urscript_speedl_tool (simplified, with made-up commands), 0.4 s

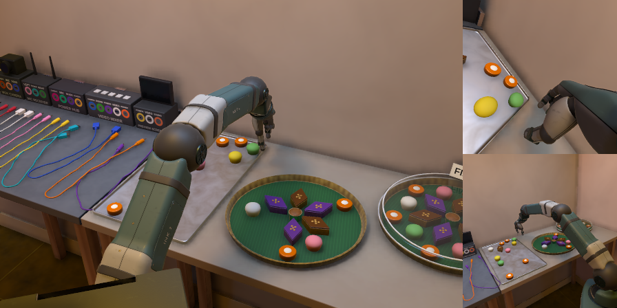R 72 778 1281, 9 100 -1, 31 -1 95, 31, tips 15 15 125, 15 79 125, 6 44 74. Base. Camera 849, -2 54 84, 100 3 0

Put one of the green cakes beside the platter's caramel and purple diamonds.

speedl(in_tool([0.092, 0.059, 0.029, 0.03, 0.09, 0.00]), a=5)
rq_move(173)
set_thumb([0.000, 0.000, 0.000])
set_index([0.000, 0.000, 0.000])
set_middle([0.000, 0.000, 0.000])
set_base([0.000, 0.000, 0.000])
